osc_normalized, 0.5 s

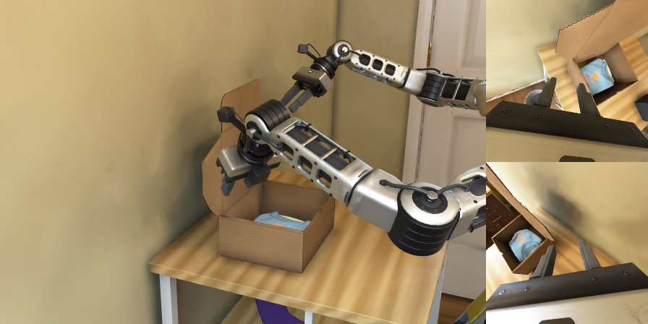R 591 -311 260, 59 52 -62, 67 -75 0, 44. L 601 201 227, 38 -51 -77, -71 -69 10, 41. Base. Camera 337 1217 652, 23 -91 -34, -97 -24 0

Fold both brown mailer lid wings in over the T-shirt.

[-0.001, 0.256, 0.035, -0.044, 0.041, 0.047, 0.20, 0.204, -0.052, 0.080, -0.191, -0.238, -0.294, 0.20, 0.000, 0.000, 0.000]
